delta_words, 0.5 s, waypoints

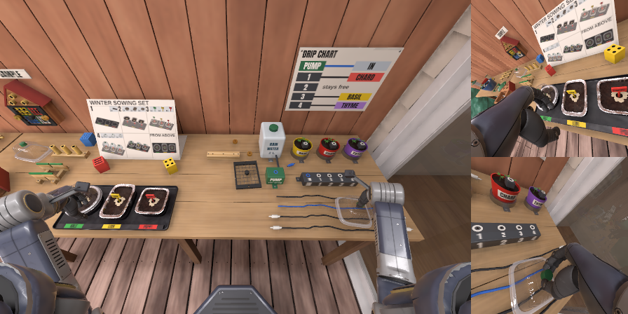R 490 645 330, 0 100 0, 79 0 61, 16, tips 15 31 124, 24 60 125, 7 63 125, -10 42 56, -22 41 51. L -481 536 250, 0 100 0, 57 0 -82, 38, tips 15 -20 124, 23 -73 126, 6 -73 125, -10 -40 66, -21 -39 60. Base. Head 0 49. Camera 1549, 0 75 66, 100 0 0

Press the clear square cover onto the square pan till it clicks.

R up 40 tipaway 0 close 15t502520494i498491497m499491496r500500499l501499501 L right 0 close 1t500500500m500500500r500500500l500500500 B500500500
